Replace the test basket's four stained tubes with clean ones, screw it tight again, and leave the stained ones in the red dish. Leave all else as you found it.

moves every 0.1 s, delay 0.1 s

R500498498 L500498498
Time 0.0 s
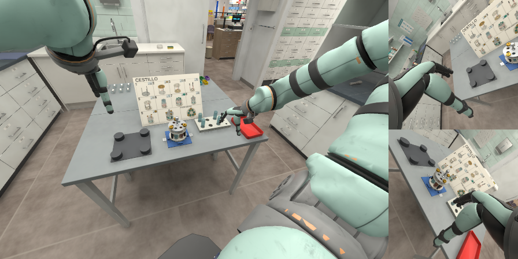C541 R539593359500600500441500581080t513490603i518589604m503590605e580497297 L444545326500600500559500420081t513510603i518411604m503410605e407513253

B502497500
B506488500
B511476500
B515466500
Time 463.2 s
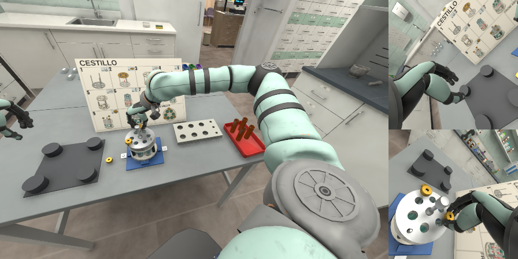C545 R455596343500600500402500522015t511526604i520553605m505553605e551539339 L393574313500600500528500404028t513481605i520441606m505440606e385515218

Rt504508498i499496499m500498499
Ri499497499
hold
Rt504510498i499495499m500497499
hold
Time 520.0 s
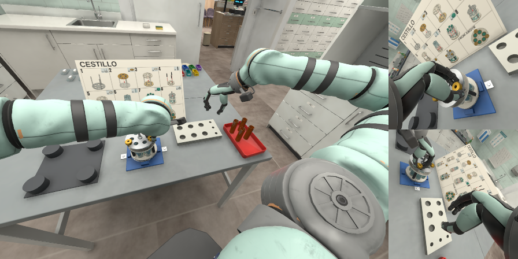C545 R523574349500600500417500555028t513519604i520560605m505559605e606528299 L468596331500600500560500420020t514477604i520445605m506444605e425533266

L500498498500501500500t500495499i500501499m500501499
L500498498500505500500t500490498i499503499m500503499
L500499498500522500500t500490497i499505498m500504498
L499499498500540500500m500504498
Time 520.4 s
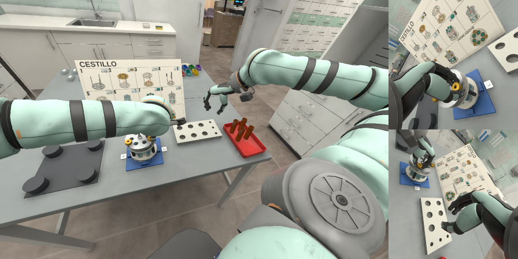C545 R523575349500600500417500555028t513519604i520560605m505559605e606528299 L468596331500600500557500418017t513475604i520446605m506445605e424533265

L498499498500549499500t500491497i500505498m500506498
L498498499500551499500i500505499
L499498499501551499500i499504499
L499499499501551499500
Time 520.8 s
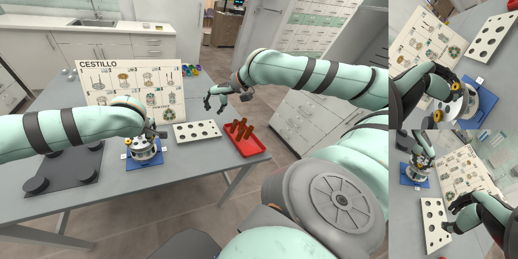C545 R523574349500600500417500555028t513519604i520560605m505559605e606528299 L468596331500600499493499400015t514474604i520448605m506446605e409543260

L499498499500551499500
L499498500500551499500
L499499500500551499500
L499498500501548499500
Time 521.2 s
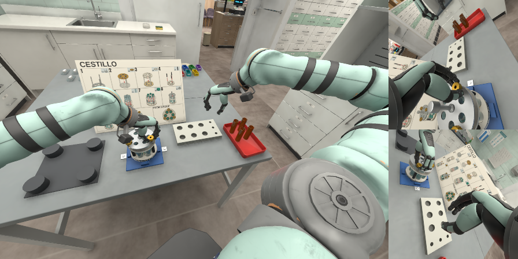C545 R523574349500600500417500555028t513519604i520560605m505559605e606528299 L468596331499600499425499434015t515475604i520447605m506446605e406554258

L500498499501530499500t497490498m499504499
L501498499500511499500
hold
hold
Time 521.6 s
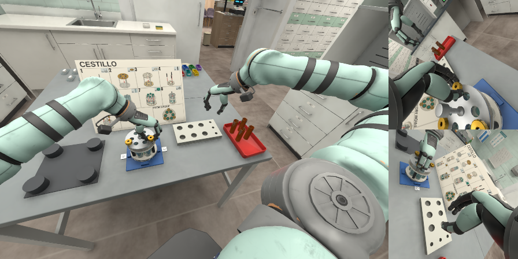C545 R523575349500600500417500555028t513519604i520560605m505559605e606528299 L468596331500600500403500474015t514474604i520447605m505447605e413558262

L500499499500499500500t498493498i500504499m500503499
L500499499500494500500t500498500i500501500m500501500
L500498499500477501500t500501500i500499500m500499500
L500499499500459501500t500501500i500499500m500499500
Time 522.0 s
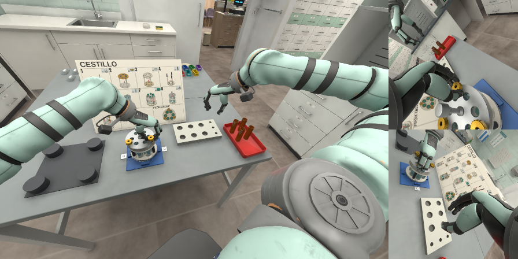C545 R523574349500600500417500555028t513519604i520560605m505559605e606528299 L468596331500600500404500471016t514475605i520446605m505446605e412558262

L500499498500451500500t500501500i500498500m500498500
L501498497501450499500
L501498497501450499500
L501498498500449499500
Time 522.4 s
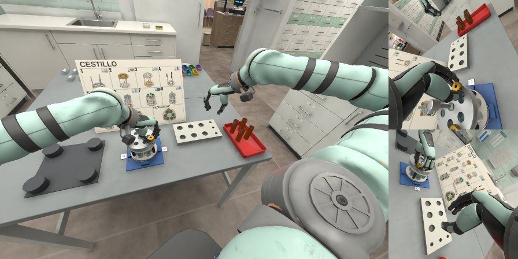C545 R523574349500600500417500555028t513519604i520560605m505559605e606528299 L468596331499600499445499417020t513477605i520444605m505445605e405548258

L501498499500449500500i500501500
L501498500501449500500t500501500
L500497500501449501500
L500497499500453501500
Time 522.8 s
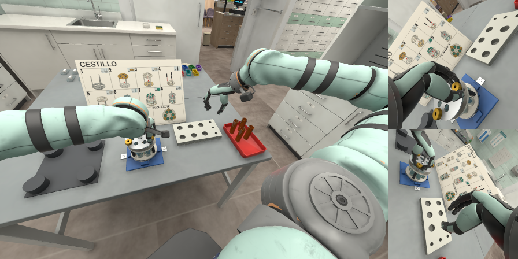C545 R523575349500600500417500555028t513519604i520560605m505559605e606528299 L468597331501600500518500402020t513477605i520445605m505444605e414537262

L500497498500470501500
L500498498i500499500
Lm500499500
hold
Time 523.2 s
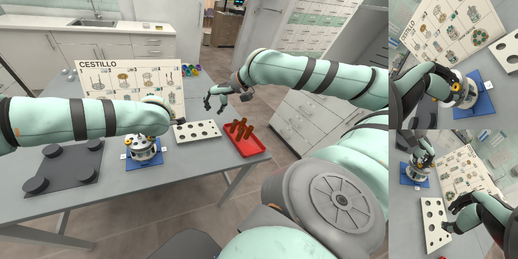C545 R523575349500600500417500555028t513519604i520560605m505559605e605528299 L468596331500600500560500420021t513478605i520445605m505444605e425531265

hold
Lt499500499m501500500
Lt499495499i500505500m501505500
hold
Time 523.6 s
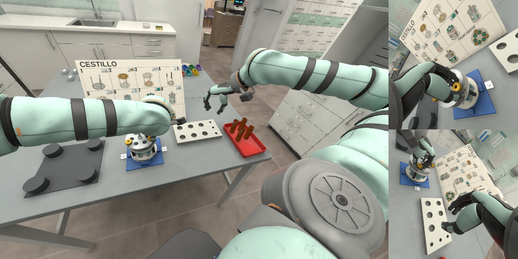C545 R523575349500600500417500555028t513519604i520560605m505559605e606528299 L468596331500600500559500420022t513478605i520444605m505443605e426531266

Lt500499500i499500500m500501500
Lt501495499i499500500m499502499
L500499498500512500500t501491498i499502499m499503498
L500499498500533500500t501489497i500504499m500504498
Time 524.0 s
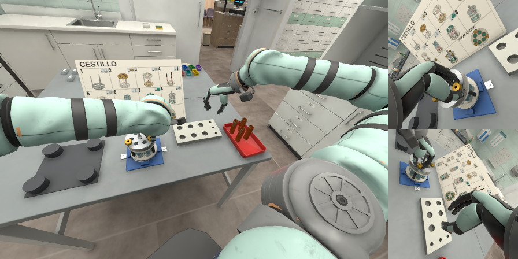C545 R523575349500600500417500555028t513519604i520560605m505559605e606528299 L468596331500600500559500420018t513476604i520446605m505445606e426531266

L499499498500546500500t500489497i500506498m500506498
L498499498500550499500
L499499499500551499500t499491497i499504499
L499498499500551499500
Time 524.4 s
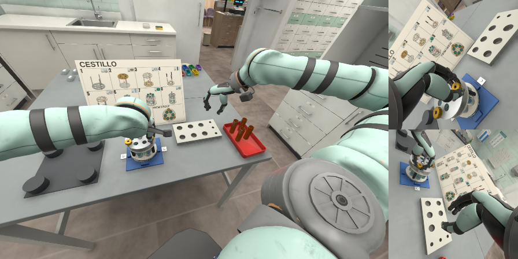C545 R523574349500600500417500555028t513519604i520560605m505559605e606528299 L468596331500600499503499400015t514474604i520447605m505446605e411540261

L499498499501551499500
L499499500501551499500
L499498500500551499500
L499498500500551499500
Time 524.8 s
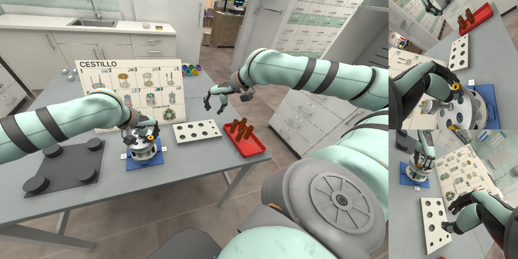C545 R523574349500600500417500555028t513519604i520560605m505559605e606528299 L468596331499600500432499427015t515474604i520447605m505447605e405551258

L500499500500540499500t497490497
L501499499500519499500
L500498499500505499500
hold
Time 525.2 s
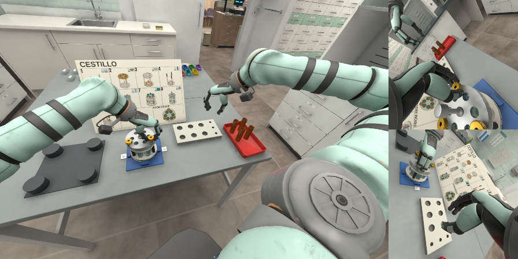C545 R523575349500600500417500555028t513519604i520560605m505559605e606528299 L468596331500600500404500473015t515474604i520447605m505446605e413557262

Lt496490497
Lt496492498m500504498
L500499499500499501500t499497499i500502499m500502499
L500499499500497501500t501500500i500499500m500499500
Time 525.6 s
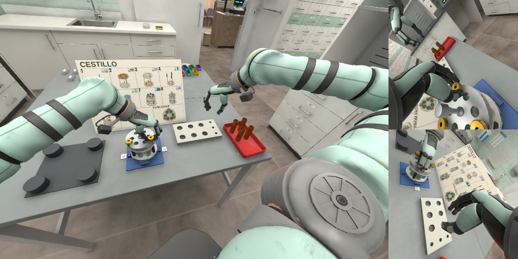C545 R523574349500600500417500555028t513519604i520560605m505559605e606528300 L468596331501600500403501474015t514474604i520447605m505446605e413558262

L500498499500481500500t501501500
L500498499500461500500t500501500i500498500m500498500
L500499498500452500500t499501500
L501498498500451500500i500499500
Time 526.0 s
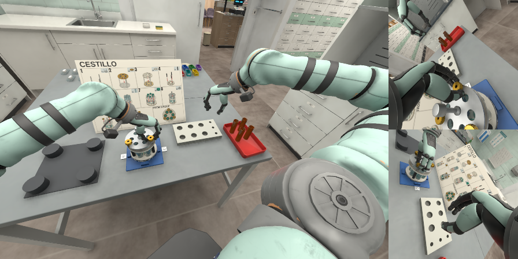C545 R523575349500600500417500555028t513519604i520560605m505559605e606528299 L468596331499600500416499446019t515476604i520445605m505445605e408555259

L501498498500450499500
L501498498501449499500
L501498498501449500500i500499500m500499500
L500498499500449500500t499501500
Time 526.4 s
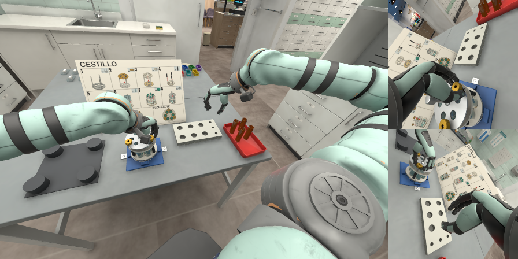C545 R523575349500600500417500555028t513519604i520560605m505559605e606528299 L468596331500600499476499403020t514477604i520444605m505444605e407541259

L500498500500449501500e542474516
L500497499500451501500t499501500
L500497498501467501500
L501498498500486501500
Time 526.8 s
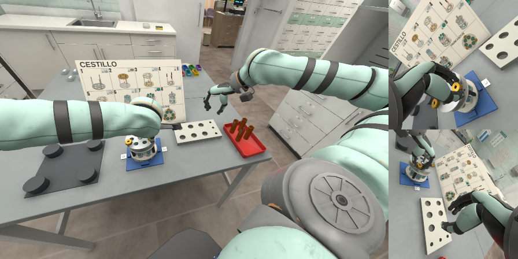C545 R523575349500600500417500555028t513519604i520560605m505559605e606528299 L468596331501600500550499413022t514478604i520444605m505443605e423530264

Lt499500500
hold
hold
hold
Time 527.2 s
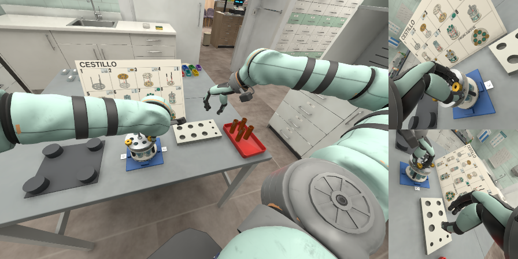C545 R523575349500600500417500555028t513519604i520560605m505559605e606528299 L468596331500600500560500420022t513478604i520443605m505443605e427529265

Lt500496500i500504500m500504500
Lt500495500m500505500
L499499499500501500500i500504500m500505500
L499499498500505500500t500497499i500500499m500501499
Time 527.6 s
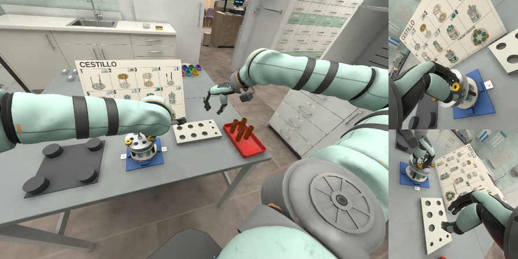C545 R523575349500600500417500555028t513519604i520560605m505559605e606528299 L468596331500600500560500420018t513476604i520446605m505445606e427529265

L500499498500522500500t501493498i499502499m500502498
L500499498500541500500t501491497i499503499m500503498
L499498498500549499500m500504498
L498498499500551499500
